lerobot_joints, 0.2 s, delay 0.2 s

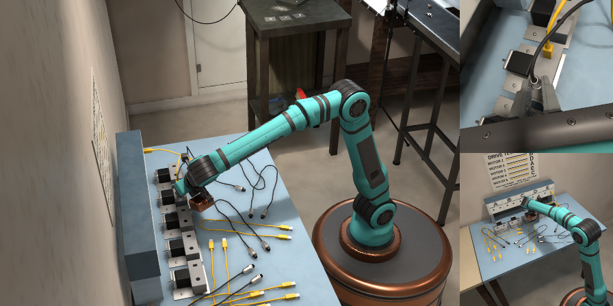R joints -6 14 92 -41 66 -93, 844 -50 71, 26 -58 -77, -91 -41 0, 16. Base. Camera 1071 1380 1283, -22 -77 -59, -95 31 -4
{"j1.pos": -6.2, "j2.pos": 14.0, "j3.pos": 92.1, "j4.pos": -41.3, "j5.pos": 66.0, "j6.pos": -93.1, "grip.pos": 15, "forward.pos": 0.0, "left.pos": 0.0, "turn_left.pos": 0.0}

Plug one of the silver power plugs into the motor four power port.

{"j1.pos": -6.1, "j2.pos": 14.5, "j3.pos": 93.2, "j4.pos": -41.1, "j5.pos": 64.9, "j6.pos": -92.4, "grip.pos": 0, "forward.pos": 0.1, "left.pos": 0.0, "turn_left.pos": 0.0}
